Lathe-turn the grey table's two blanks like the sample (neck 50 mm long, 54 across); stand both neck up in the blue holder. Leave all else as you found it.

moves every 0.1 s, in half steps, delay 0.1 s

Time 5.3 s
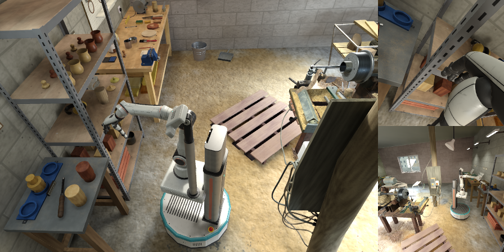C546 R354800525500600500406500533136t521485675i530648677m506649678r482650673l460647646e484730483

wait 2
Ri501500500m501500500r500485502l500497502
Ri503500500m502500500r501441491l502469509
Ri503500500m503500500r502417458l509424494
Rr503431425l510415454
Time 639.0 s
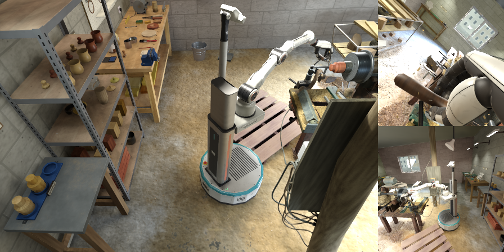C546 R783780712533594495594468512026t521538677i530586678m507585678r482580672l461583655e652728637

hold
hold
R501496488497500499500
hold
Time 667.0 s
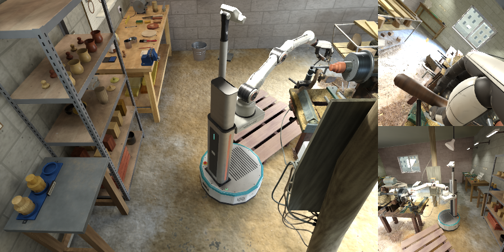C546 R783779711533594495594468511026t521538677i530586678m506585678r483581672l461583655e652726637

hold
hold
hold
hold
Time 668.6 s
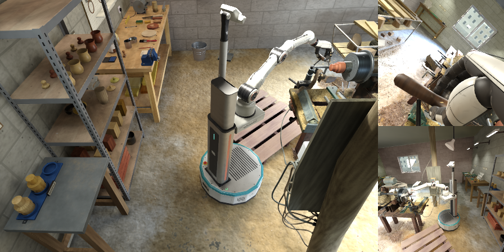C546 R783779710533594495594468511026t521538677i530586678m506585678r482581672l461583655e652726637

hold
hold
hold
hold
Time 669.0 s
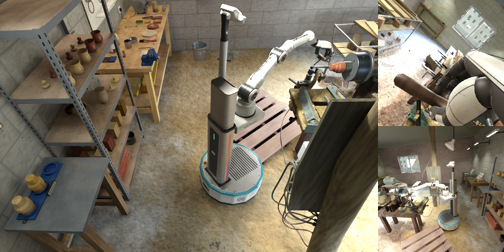C546 R783779710533594495594468511026t521538677i530586678m506585678r482581672l461583655e652726637

hold
hold
hold
hold
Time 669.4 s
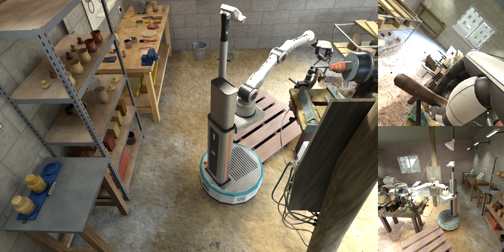C546 R783779710532594495594468511026t521538677i530586678m506585678r482581672l461583655e652726637

hold
hold
hold
hold
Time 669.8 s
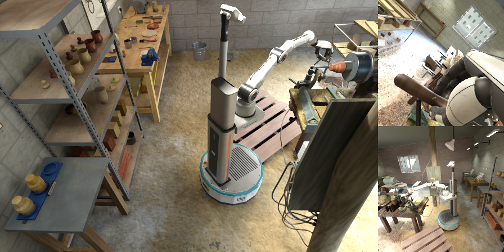C546 R783779710533594495594468511026t521538677i530586678m506585678r482581672l461583655e652726637

hold
R501496488
hold
hold
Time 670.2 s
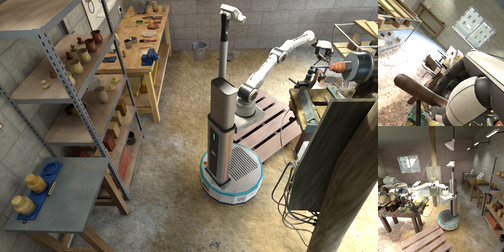C546 R783779710533594495594468511026t521538677i530586678m506585678r482581672l461583655e652726637

hold
hold
hold
hold
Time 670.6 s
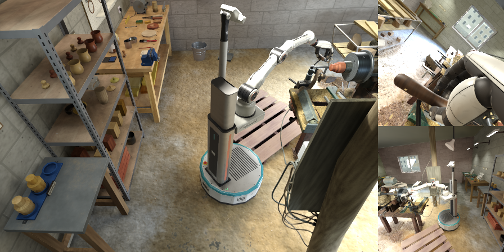C546 R783779710533594495594468511026t521538677i530586678m506585678r482581672l461583655e652726637

hold
hold
hold
hold
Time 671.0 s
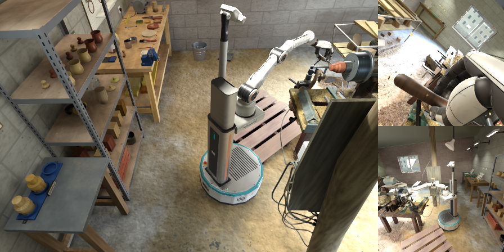C546 R783779710533594495594468511026t521538677i530586678m506585678r482581672l461583655e652726637

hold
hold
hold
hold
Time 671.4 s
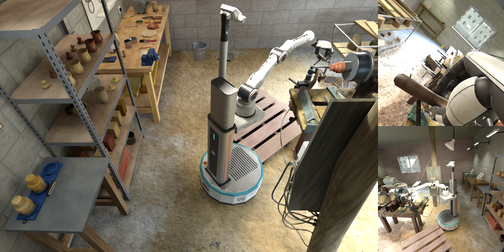C546 R783779710533594495594468511026t521538677i530586678m506585678r482581672l461583655e652726637

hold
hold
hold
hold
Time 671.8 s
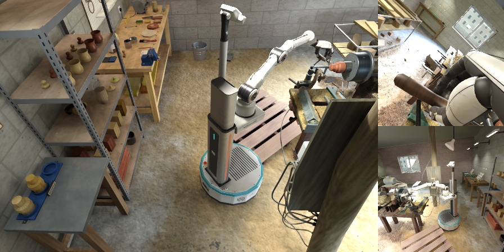C546 R783779710533594495594468511026t521538677i530586678m506585678r482581672l461583655e652726637

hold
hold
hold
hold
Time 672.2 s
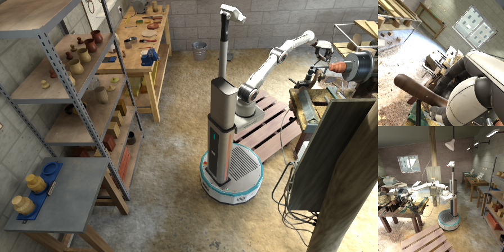C546 R783779710533594495594468511026t521538677i530586678m506585678r482581672l461583655e652726637

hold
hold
R502496486
hold
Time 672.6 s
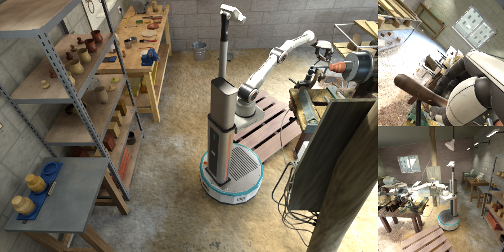C546 R783779710533594495594468511026t521538677i530586678m506585678r482581672l461583655e652726637

hold
hold
hold
hold
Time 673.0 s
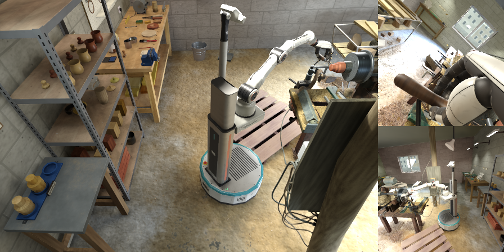C546 R783779710533594495594468511026t521538677i530586678m506585678r482581672l461583655e652726637

hold
hold
hold
R501496488t494527491i499486495r501497499
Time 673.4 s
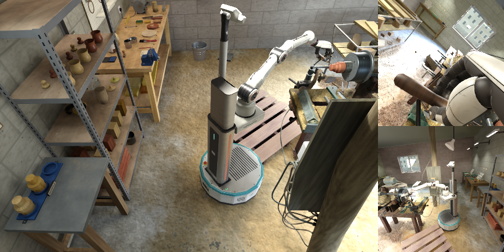C546 R783779710533594495594468511026t521538677i530586678m506585678r482581672l461583655e652726636

hold
hold
hold
hold
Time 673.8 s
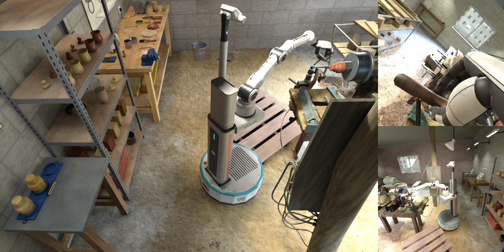C546 R783779710533594495594468511026t521538676i530586678m506585678r483581672l461583655e652726637

hold
hold
hold
hold
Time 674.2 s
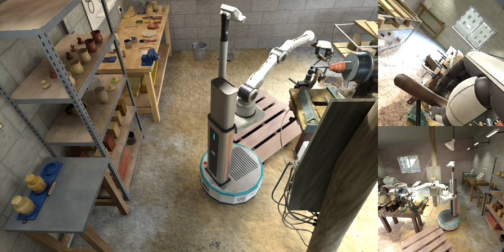C546 R783779710533594495594468511026t521538676i530586678m506585678r483581672l461583655e652726637

hold
hold
hold
hold
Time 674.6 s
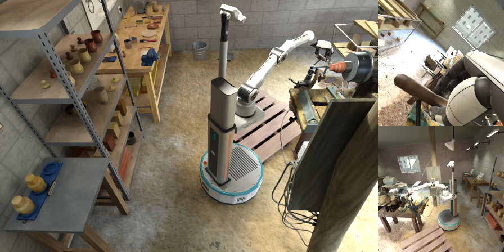C546 R783779710533594495594468511026t521538676i530586678m506585678r483581672l461583655e652726637

hold
R501494488
hold
hold
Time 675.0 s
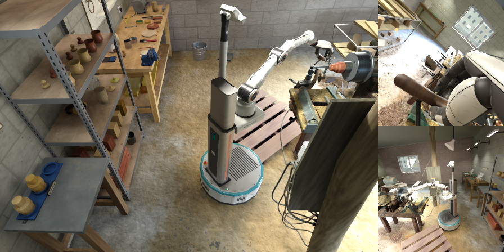C546 R783779710533594495594468511026t521538676i530586678m506585678r483581672l461583655e652726637

hold
hold
hold
hold
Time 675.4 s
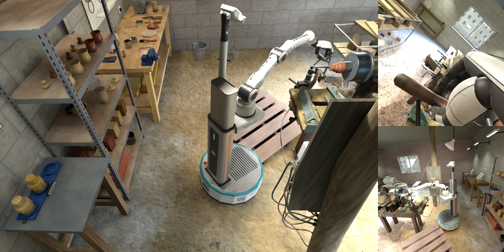C546 R783779710533594495594468511026t521538676i530586678m506585678r483581672l461583655e652726637

hold
hold
hold
hold
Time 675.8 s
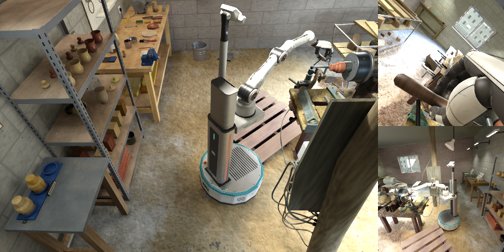C546 R783779710533594495594468511026t521538676i530586678m506585678r483581672l461583655e652726637

hold
hold
hold
hold
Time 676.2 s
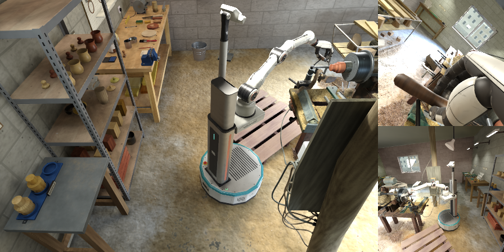C546 R783779710533594495594468511026t521538676i530586678m506585678r483581672l461583655e652726637

hold
R500494487
hold
hold
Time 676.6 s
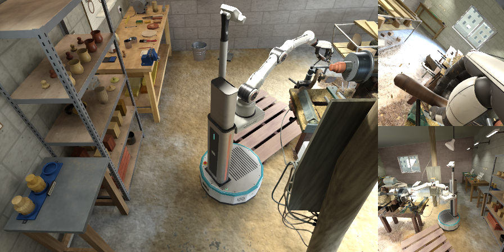C546 R783779710533594495594468511026t521538676i530586678m506585678r483581672l461583655e652725636

hold
hold
hold
hold
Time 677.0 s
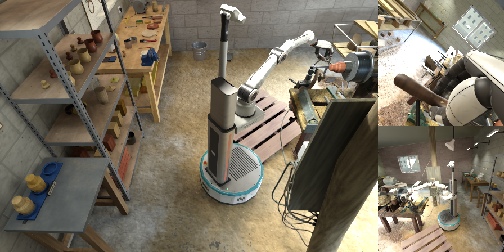C546 R783779710533594495594468511026t521538676i530586678m506585678r483581672l461583655e652725636

hold
hold
hold
hold
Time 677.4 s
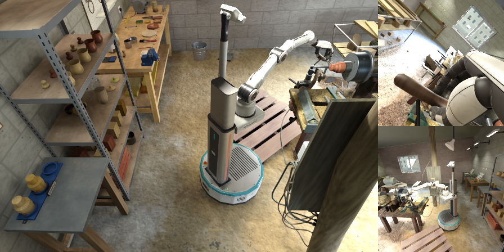C546 R783779710533594495594468511026t521538676i530586678m506585678r483581672l461583655e652725636

hold
Rt495527492r500498499
hold
hold
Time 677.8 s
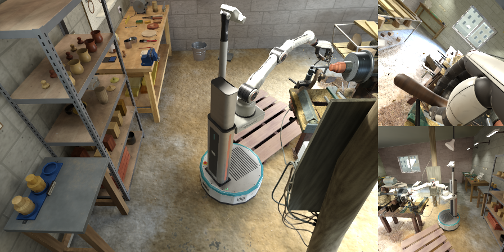C546 R783779710533594495594468511026t521538676i530586678m506585678r483581672l461583655e652725636

hold
hold
hold
hold
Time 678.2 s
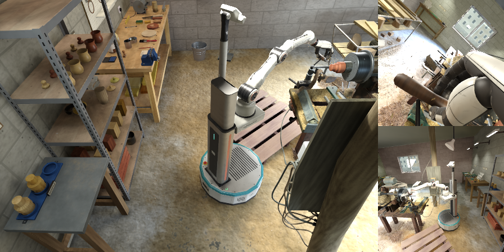C546 R783779710533594495594468511026t521538676i530586678m506585678r483581672l461583655e652725636

hold
hold
R503498487
hold
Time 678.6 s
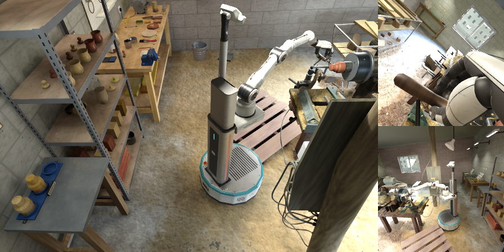C546 R783779710533594495594468511026t521538676i530586678m506585678r483581672l461583655e652726636

hold
hold
hold
hold
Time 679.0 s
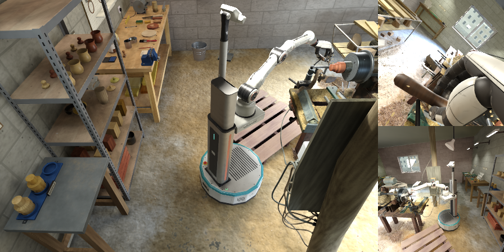C546 R783779710533594495594468511026t521538676i530586678m506585678r483581672l461583655e652726636

hold
hold
hold
R500496487
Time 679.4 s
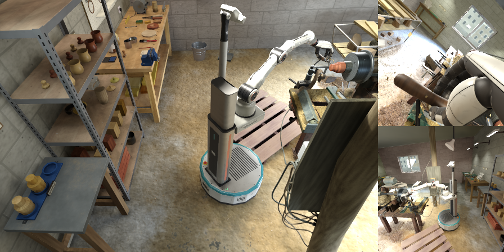C546 R783779710533594495594468511026t521538676i530586678m506585678r483581672l461583655e652726636

hold
hold
hold
hold
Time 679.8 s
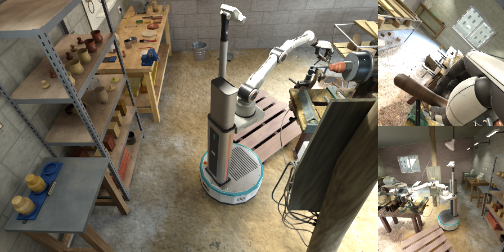C546 R783779710533594495594468511026t521538676i530586678m506585678r483581672l461583655e652726636

hold
hold
hold
hold
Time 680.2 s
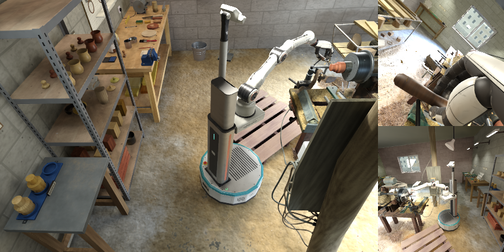C546 R783779710533594495594468511026t521538676i530586678m506585678r483581672l461583655e652725636

hold
hold
hold
R501496488498498501500
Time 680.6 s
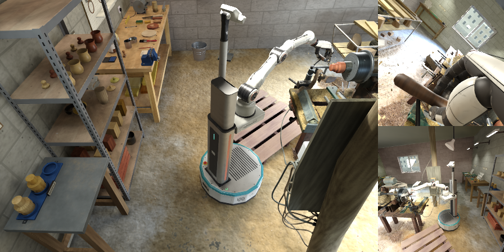C546 R783779710533594495594468511026t521538676i530586678m506585678r483581672l461583655e652725636

R501498488
hold
hold
hold
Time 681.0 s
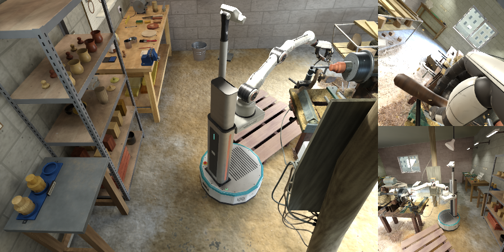C546 R783779710532594495594468512026t521538676i530586678m505585678r483581672l461583655e652726636

hold
hold
hold
hold
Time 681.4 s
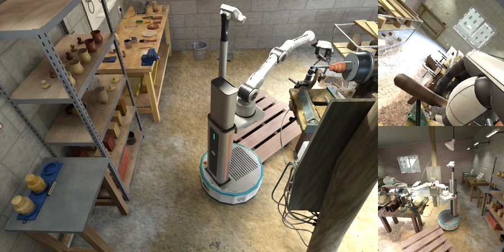C546 R783779710532594495594468512026t521538676i530586678m505585678r483581672l461583655e652726636

hold
hold
hold
R503496487497500499500
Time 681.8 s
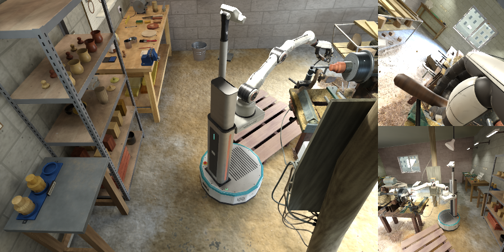C546 R783779710532594495594468512026t521538676i530586678m505585678r483581672l461583655e652726636

hold
hold
R500496487i499485495r500499500
hold
